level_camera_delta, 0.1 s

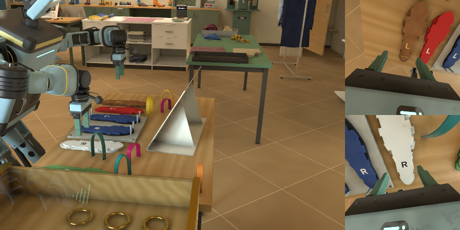R -353 557 1298, 0 100 0, -12 0 -99, 76. L -278 476 1854, 0 100 0, -11 0 -99, 76. Base. Camera 636, 1 35 93, 100 -2 0

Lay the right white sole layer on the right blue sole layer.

R502501498 L500500500 B500500500
